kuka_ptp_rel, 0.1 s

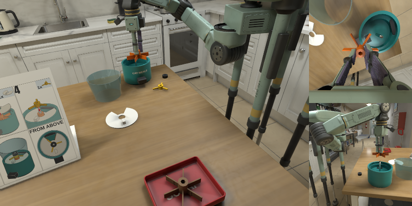R joints 65 110 -63 107 -61 108 61, 629 -43 189, 0 0 -100, -16 -99 0, 22. Torso joints 597. Base. Camera 536 840 481, 3 -83 -56, -100 1 -7

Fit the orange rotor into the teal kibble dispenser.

PTP_REL {A1 1.50, A2 0.03, A3 -0.72, A4 -1.32, A5 -0.74, A6 -0.13, A7 -2.41}
GRIP(12.6)
